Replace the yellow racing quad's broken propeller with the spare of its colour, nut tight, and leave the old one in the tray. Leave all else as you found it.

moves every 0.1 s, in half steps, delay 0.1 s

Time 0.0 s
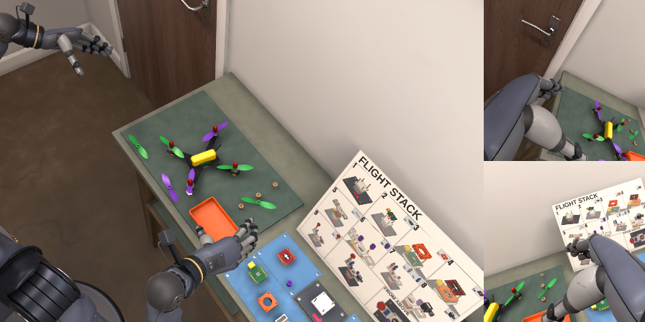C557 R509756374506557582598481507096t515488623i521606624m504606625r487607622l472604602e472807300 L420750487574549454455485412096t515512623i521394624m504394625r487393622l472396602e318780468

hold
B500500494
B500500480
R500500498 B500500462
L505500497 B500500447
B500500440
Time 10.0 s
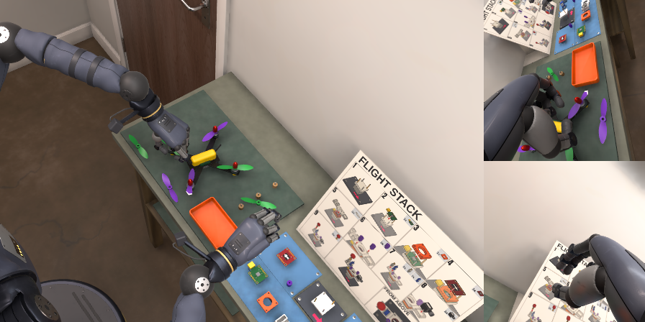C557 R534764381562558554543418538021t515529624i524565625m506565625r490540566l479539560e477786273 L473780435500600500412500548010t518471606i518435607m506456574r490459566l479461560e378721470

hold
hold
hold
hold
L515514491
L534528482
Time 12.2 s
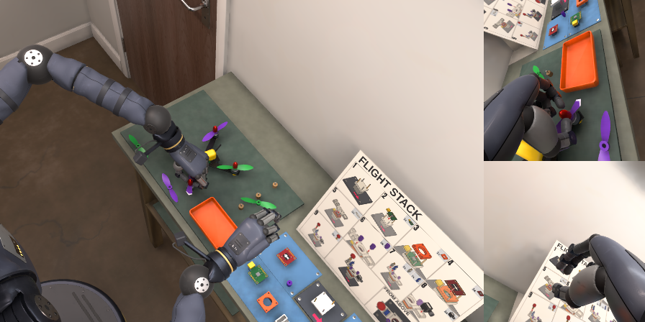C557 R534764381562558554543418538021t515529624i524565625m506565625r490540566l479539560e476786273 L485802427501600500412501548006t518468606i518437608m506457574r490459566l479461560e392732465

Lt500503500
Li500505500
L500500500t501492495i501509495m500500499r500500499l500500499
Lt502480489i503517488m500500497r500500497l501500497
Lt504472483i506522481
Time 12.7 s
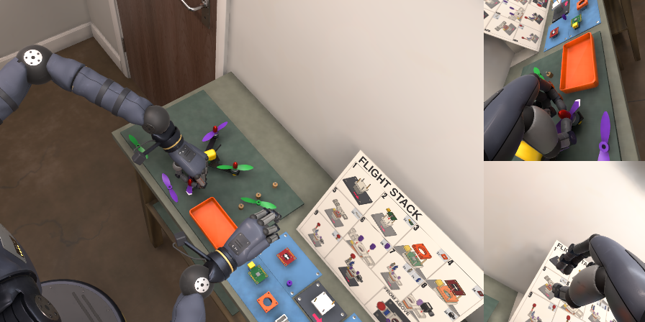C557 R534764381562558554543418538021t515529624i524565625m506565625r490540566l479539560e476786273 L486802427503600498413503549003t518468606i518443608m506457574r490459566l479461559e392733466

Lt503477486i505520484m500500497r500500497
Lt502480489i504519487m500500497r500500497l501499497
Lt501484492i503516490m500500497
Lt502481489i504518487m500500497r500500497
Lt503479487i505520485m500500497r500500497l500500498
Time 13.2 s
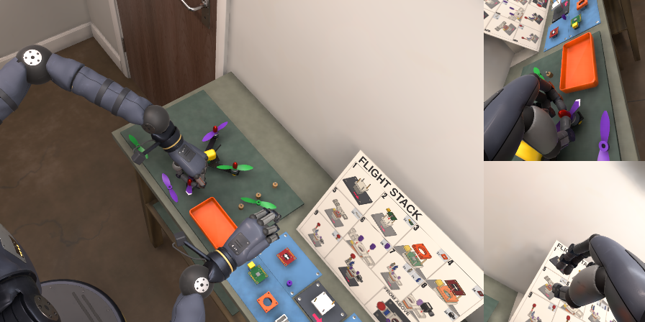C557 R534764381562558554543418538021t515529624i524565625m506565625r490540566l479539560e476786273 L485802427503600498413503549002t518466606i518442608m506456569r490460561l479460555e391733466

L500500500500496500500t502483490i504517488m500500497l500500498
L500502500500482500500t501487493i503514491m500500497r500499497l500500498
L500502500500468500500t502484491i504516489m500500497l500499498e505442479
L500500502500462500500t503481489i504518487
L500500502502460500500m500499498r499499498e509446471
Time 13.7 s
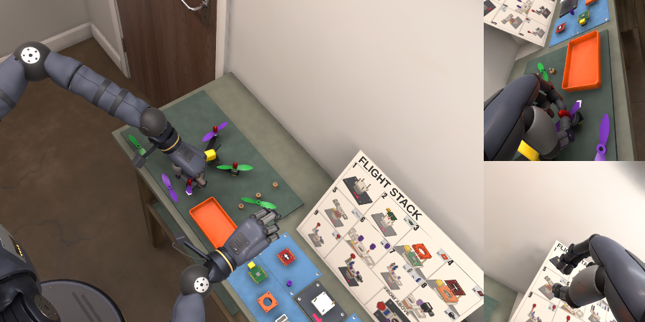C557 R534764381562558554543418538021t515529624i524565625m506565625r490540566l479539560e476786273 L485802427503600498408504538002t516466606i518442608m506456565r491459557l479460552e392727464

L500500502500460500500t503486492i503515490l500499499e507466479
L500502502500460500500m500499499r499499499e508484486
L500502500500460502500i502514491r500498499e508500494
L500500500500462500500t505486493e505516503
L500500500500476500500t505483491i502517489r500499500
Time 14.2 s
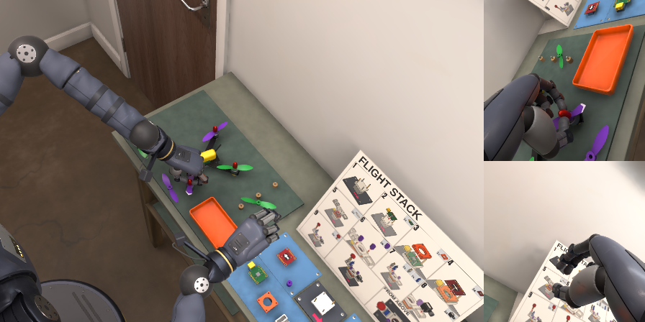C557 R534764381562558554543418538021t515529624i524565625m506565625r490540566l479539560e476786273 L485802428503600500400503503002t515466606i520443608m506455562r490458556l478458551e394719459

Lt506480488i502519486
L500500498500498500500t505484491i501516489
Li502515490
L500500500t506482489i503518488
L500500500500498502500t506478486i503521484
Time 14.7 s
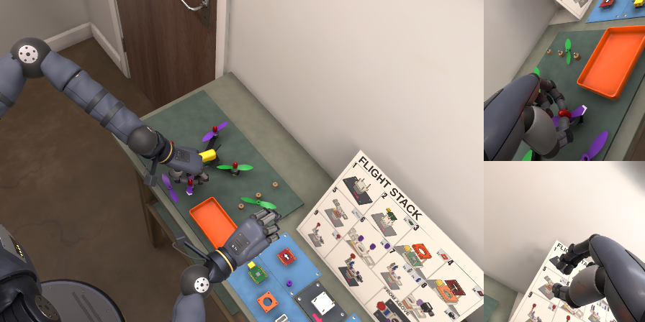C557 R534764381562558554543418538021t515529624i524565625m506565625r490540566l479539560e476786273 L485802428504600501400504492002t515466606i520443608m506455562r490457556l478458550e394721460

L500500500500484502500t507475483i505523482e502518507
L498500501500468500500t508473481i506525480e503534511
L498500501500460500500i506525479e509532504
L498500501500462500500
L500500500500476500500
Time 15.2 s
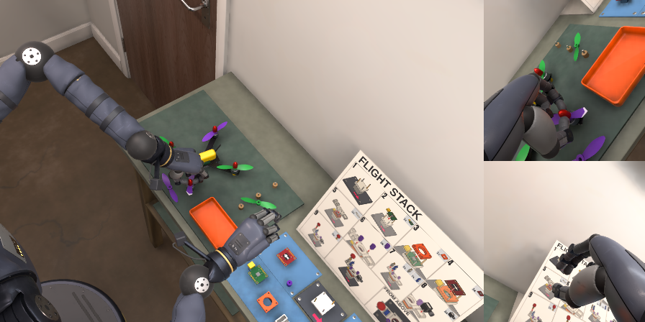C557 R534764381562558554543418538021t515529624i524565625m506565625r490540566l479539560e476786273 L485802428503600501404503474001t516465606i519442608m506455562r490457556l478458550e395726461

Lt506477484i506522483
Lt505480488i504519487m500499499r500500499
Lt505485491i504515490r500499499l500499499
L500500500500498500500t504488493i503513492
L500500500499486504500
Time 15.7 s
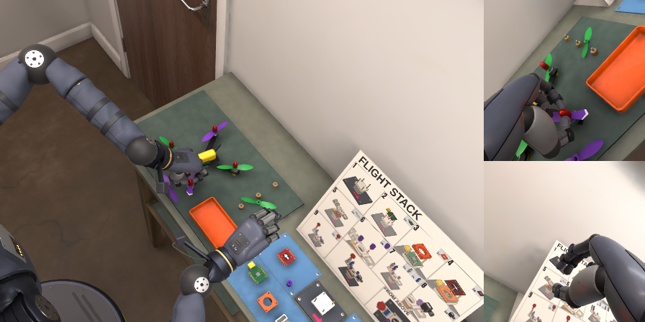C557 R534764381562558554543418538021t515529624i524565625m506565625r490540566l479539560e476786273 L485802428503600501407503464002t517465606i518443608m506454562r490457555l478458550e396726460

L499500498496472507500m500500501l500500501
L499500498497456505500
L499500498500442502500t503484491i503515490m500501501r500501501
L499500498500436500500t503482489i504517488e540496457
L499500498500440500500t504479487i505520486l501501500
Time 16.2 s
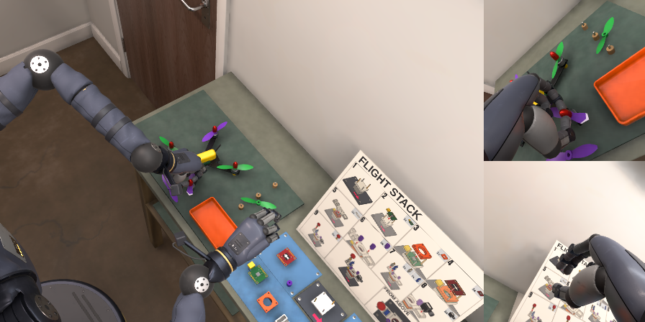C557 R534764381562558554543418538021t515529624i524565625m506565625r490540566l479539560e476786273 L484802428500600500423500437002t518466606i518443608m506454562r490456555l478457550e401726455

L499500498500462500500t504477485i505522483
Lt504474482i506524481
Lt504475483
Lt504478486i505520485m500499499r499499499l500499499
L500500500t503485491i504515490r500499499
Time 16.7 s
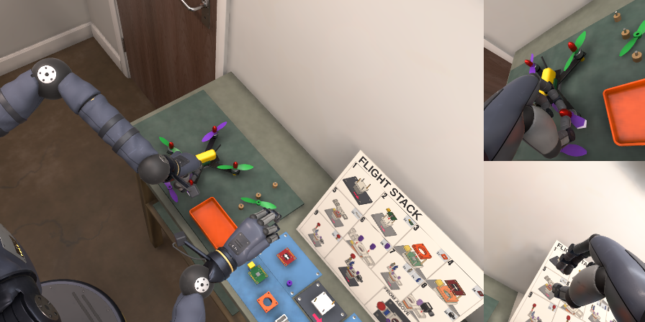C557 R534764381562558554543418538021t515529624i524565625m506565625r490540566l479539560e476786273 L484802427500600500444500417002t518466606i518443608m506455563r490457556l478458551e406726449

Lt501495497i501506497m500500499l500500499
L500498500t500501500i500499500m500501501r500501501l500501501
Lt500502500i500498500r500501501
L500498502500498500500t500504501i500497500
Lt500505500i499496500
L500494500t500506501i499494499m500501505r500500503l501501504
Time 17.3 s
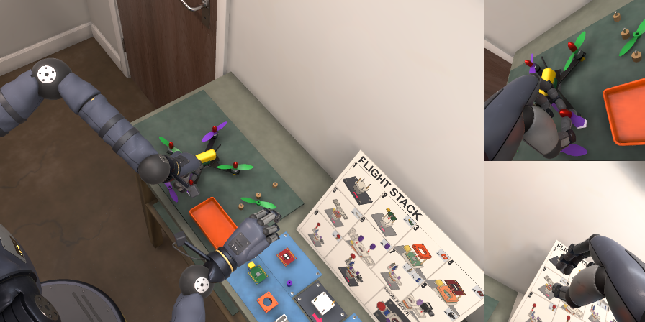C557 R534764381562558554543418538021t515529624i524565625m506565625r490540566l479539560e476786273 L484802427500600500444500417005t518468606i518440608m506455563r490457556l478459551e406726449

L500476500t499502500m500500506r500501504l501501503
R498500501500500502500 L500454500m500500507r500502507l501502506
R486504513496504507500 L495434505m500500506r500501504l500500503e484462500
R472508528493508513500 L488424513502502500500m500501505r500499503l500500503e474454506
R458512541489512520500 L470430536510506492500r500500502l500500502e452452525
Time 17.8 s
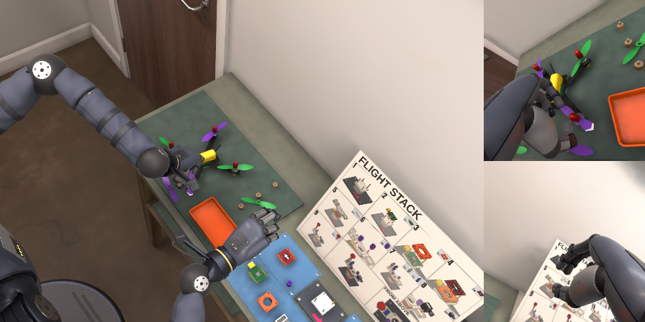C557 R533765382561560552546420538021t515529624i524565625m506565625r490540566l479539560e477786274 L484793428500600500444500417012t517472607i517434607m506456571r490459562l478460556e404722449

R448516551485514525500 L454446556517510482500i500501500m500500502e433458545
R442518555484514529500 L442462574522512477500e418464553
R442518555484514529500 L436470581524512477500r500501501l501500501e409472555
R443520553485514527500 L434472578524512477500r500501502e404480554
R445520552485514527500 L434472578524512477500e400490551
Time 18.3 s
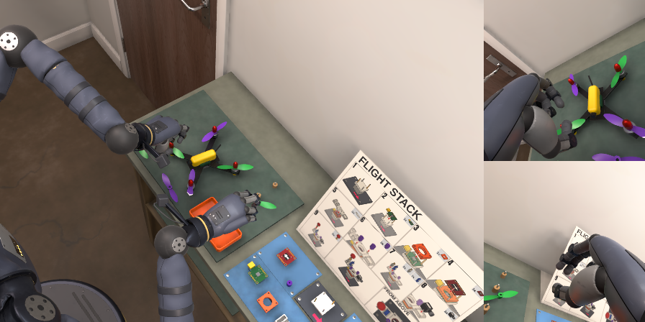C557 R519770395550578538567438540021t515529624i524565625m506565625r490540566l479539560e485792298 L473779444516598515439522424011t517472607i518435607m506456574r490459564l478461558e386711460

R445518554484514529500 L436472579524514477500l500500501e394500549
R445518554484516529500 L436474581522514477500e389512546
R445520554485516527500 L434474580522512477500
R448520551485514527500 L437476577522512477500e379554543
R456516544486510523500e488480579 L448478565521510481500e392562534
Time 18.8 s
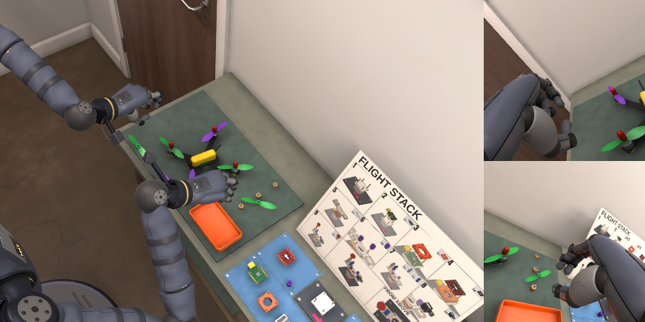C557 R504776409532592521585462536021t515529624i524565625m506565625r490540566l479539560e485792330 L457772466539586531438550439011t517472607i518435607m506456574r490460566l479461560e357712474

R461510540489506518500e531424531 L457484553517508484500e409560524
R470512529492508516500e550394505 L463486546514508485500e418556514
R473516526491512520500e537396516 L459482554517508484500
R458520541487514526500e514410541 L448478567521510481500e392566495
R453516546488514524500e499424551 L442480572521512481500e390572486
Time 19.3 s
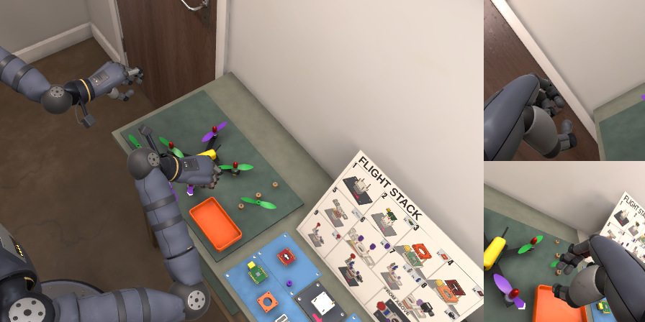C557 R493780419515598509594483531021t515529624i524565625m506565625r490540566l479539560e491773341 L446766482556572541444569454011t517472607i518435607m506456574r490460566l479461560e331728480

R457514540489510520500e492446546 L448482565517510482500
R473510524492506514500e489474534 L466488543512506487500
R492504508e494492515 L488492515
L500498500
hold
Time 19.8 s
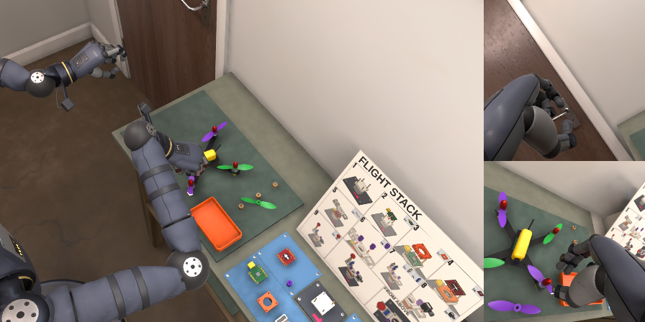C557 R484784427500600499597500523021t515529624i524565625m506565625r490540566l479539560e490761351 L435761496567559545451581468011t517472607i518435607m506456574r490460566l479461560e312740477

hold
R498502501500534502500e500436516
R500504502500570502500e492380533 Le500498500
R502500500500594500500e471364550
R500500498500604500500e452382560
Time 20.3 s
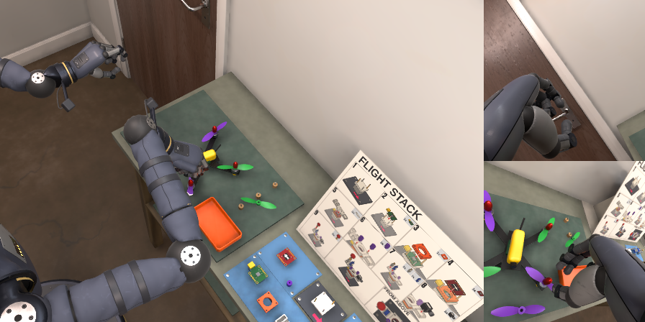C557 R484785427499600500600501499021t515529624i524565625m506565625r490540566l479539560e489749354 L436761496567559545451581468011t517472607i518435607m506456574r490460566l479461560e312740477

R502500499500608498500e441408561
R502502499500602498500e440438557
R504514499500578500500e457474540
R505526497500550502500e479506526
R505534497500534502500e487512517
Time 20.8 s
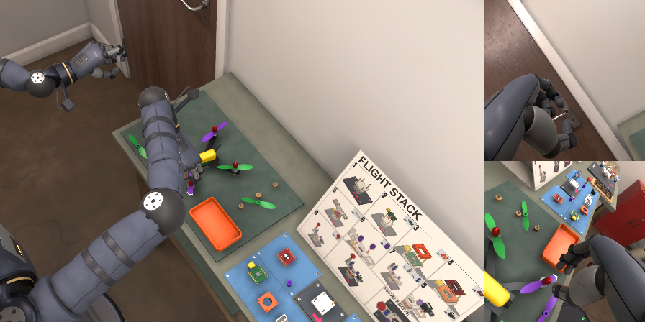C557 R485786427501600500562500421021t515529624i524565625m506565625r490540566l479539560e476728369 L435761496567559545451581468011t517472607i518435607m506456574r490460566l479461560e312739477

R505534497500528500500e488508515
R502530499500516500500e489500512
R498530500e492500506
R500528500500500500500e495502505
R500528498e501512504
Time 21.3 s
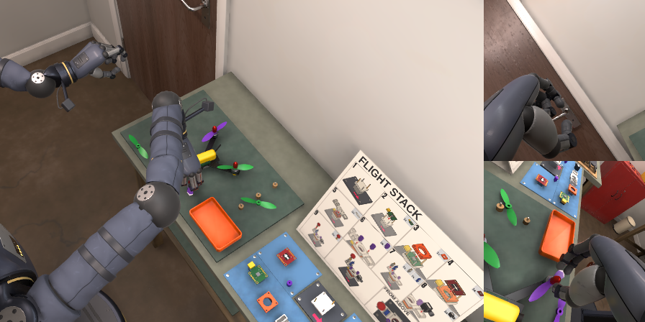C557 R486795427500600500544500410021t515529624i524565625m506565625r490540566l479539560e473730372 L436762496567559545451581468011t517472607i518435607m506456574r490460566l479461560e312739477

R500518498e502508500
R500506500
hold
hold
R498498501t500504500i500496500m500495500
